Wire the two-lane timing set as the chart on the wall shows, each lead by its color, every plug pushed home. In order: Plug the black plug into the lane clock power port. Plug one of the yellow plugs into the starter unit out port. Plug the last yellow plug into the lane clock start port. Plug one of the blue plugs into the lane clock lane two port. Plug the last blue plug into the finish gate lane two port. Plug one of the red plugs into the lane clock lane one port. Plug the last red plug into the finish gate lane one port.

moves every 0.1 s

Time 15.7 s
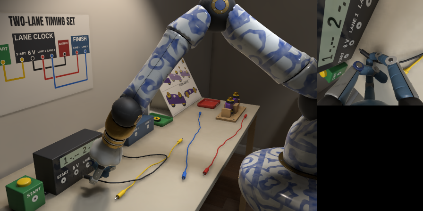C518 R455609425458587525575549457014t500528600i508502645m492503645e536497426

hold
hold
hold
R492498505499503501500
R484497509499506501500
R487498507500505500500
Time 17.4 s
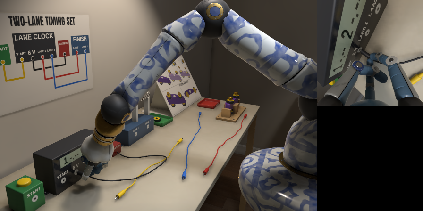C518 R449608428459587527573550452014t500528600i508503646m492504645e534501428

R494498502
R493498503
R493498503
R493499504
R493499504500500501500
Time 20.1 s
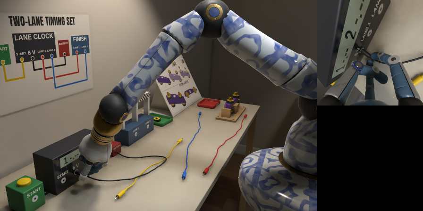C518 R448608428458587527572550452021t500528599i511505645m487506645e533501428

Rt500500502i502502501m499501501
Rt500500502i500501501m501500501
Ri499500501m502499501
Rt500500498
Rm501500501
Rt500499498
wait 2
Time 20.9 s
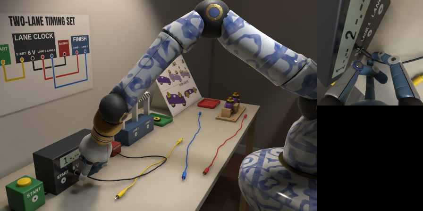C518 R448608429458587527572550452021t500528599i512507646m488507647e533501428

R509491497500494500500t500500501
R517483494501486501500
R523481495501479503500t500501502
R525486497501475504500t500501502
R525491500500473504500t500501502
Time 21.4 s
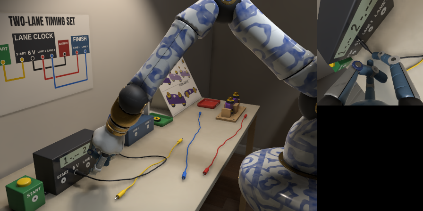C518 R456601426449584516580554474021t500528601i512506646m488507647e543490430

R524495501500472502500
R523499503500473499500t500500498e516487502
R521501504499474498500t500499497e507487480
R518500504499473498500e502490476
R519500504500472497500
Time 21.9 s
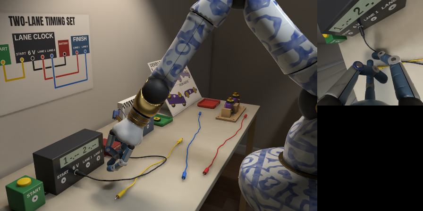C518 R467599426447584490583554516021t500528600i512506646m488507647e550483426

R520502505501472497500
R519504504501472497500t500500501
R518506503500472498500
R516507503500472498500t500501502
R513509502500474499500t500501502
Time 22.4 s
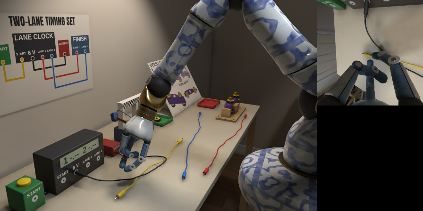C518 R477602427462587468567550555021t500528601i512506646m488507647e550484430

R510511500500477500500
R506511498499481500500t500499498
R503511497499485500500
R500510497500490500500t500499498
R499509497500494500500
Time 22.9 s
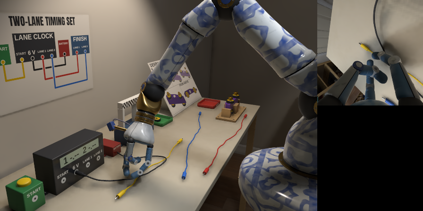C518 R480607426474587458546550573020t500527599i512506646m488507647e545490435

R499506497500497500500
Rt500500501
hold
R500500500t500501502
Rt500501502
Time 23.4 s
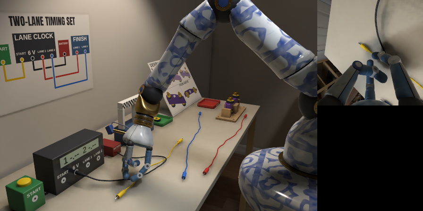C518 R480609425475587457544550575021t500528601i512506646m488507647e544492435

hold
R500500500t500500498
R497505495500499501500t500499497
R494511488500498501500t500499498
R494513487
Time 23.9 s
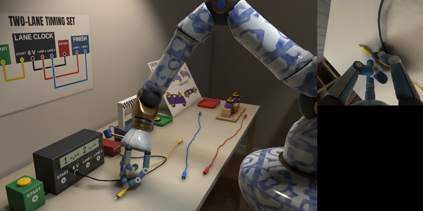C518 R479611423475586456543550575021t500528599i512506646m488507647e542493435

R495511490500499500500
R497509494t500500501
R498507496
R499505498t500501502
R500503499t500501502i500501501
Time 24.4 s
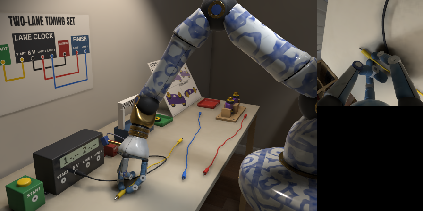C518 R477616420475586456542550576019t500528601i511505646m489505646e539496435

R500503499i501503502m499503502
Rt500499498i501505503m498505503
Ri502507503m496507503
Ri503508504m495509504
Ri496503501m502503502
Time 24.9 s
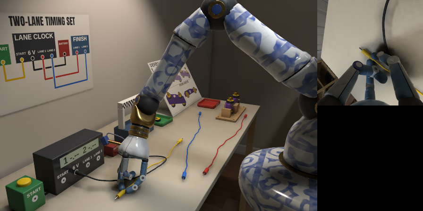C518 R477615420475586456542550576018t500527600i510506646m489506646e539496435

Ri486494492m514494492
R500504499
Rt500501501i489496493m511496493
Rt500501502i490500495m510500495
Rt500501502i491501496m509501496
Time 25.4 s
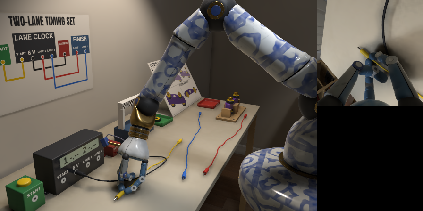C518 R477616420475586456542550576014t500528601i508501644m492502644e539497435

hold
Rt500499498
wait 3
R504488499
R510476496500499500500
R522468492500497500500
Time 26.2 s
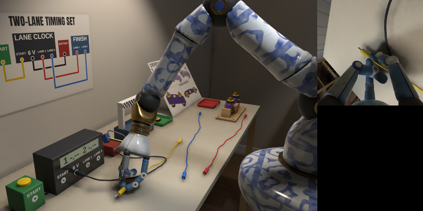C518 R479612419475586456542550576014t500527599i508503645m492503645e542493434

R532467488500495500500
R536467485500495499500
R537467484500495499500
R535466483500495499500
R533465482500495499500
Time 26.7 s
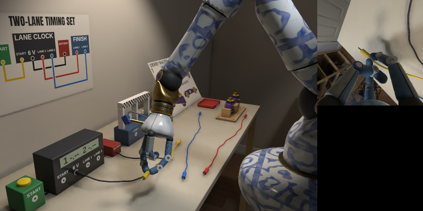C518 R495596412478587455536550579014t500527600i508503645m492503645e559476426

R528468483499496499500
R524473485499496499500
R518480489
R513485491500498499500
R507490495500498499500
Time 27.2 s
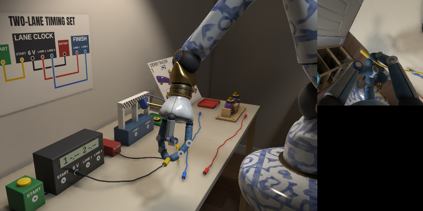C518 R508581404481587454532550581014t500527599i508503645m492503645e574468418

R504494497
hold
hold
hold
R492496489499503500500
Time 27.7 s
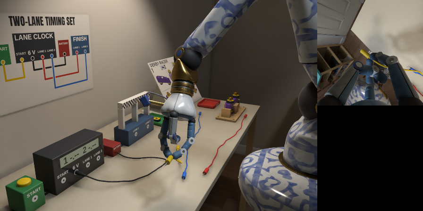C518 R509580403482587454531550581014t500527599i508503645m492503645e576468417

R483491476498507501500
R475488464497510502500
R470486457496512502500
R468485454494513503500
R467484453493514505500
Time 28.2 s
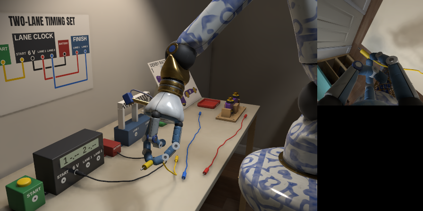C518 R497574387473584453542554573014t500527599i508503645m492503645e574468413

R468484453493514505500
R467486454493516505500
R465494462494520506500
R465502472496523506500
R469510487498524504500
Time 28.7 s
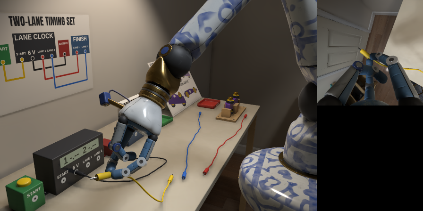C518 R479569365452576455556565551014t500527600i508503645m492503645e568470408

R476518499500523501500e475512509
R479522509501524499500e469517524
R477524516501526498500
R478529521501527497500
R478531520501527497500
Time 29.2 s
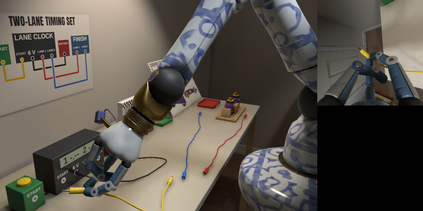C518 R465580369439576480573565523014t500527599i508503645m492503645e553479414

R478532521501527496500
R477533522501527495500
R475532523501527494500
R472532525500527493500
R470529524499525493500
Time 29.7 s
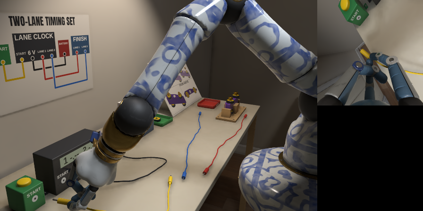C518 R452598382445583511581556482014t500527599i508503645m492503645e536494411

R469525524499522494500
R471520521499518496500
R475514517500513498500
R481508512500508499500
R487504508500505500500
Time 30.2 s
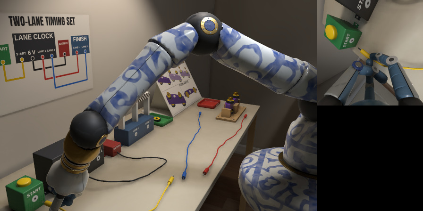C518 R439607392456587524576550459014t500527599i508503645m492503645e525510411

R492502505
R496501502
R498500501
hold
hold
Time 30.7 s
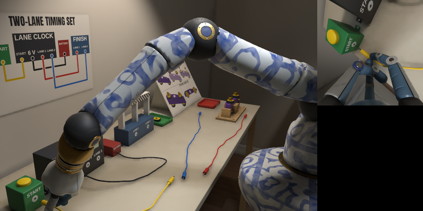C518 R436608393457587525575550456014t500527600i508503645m492503645e524512411

hold
R495499503501502501500
R490498505501503501500
R491499505
R495500504
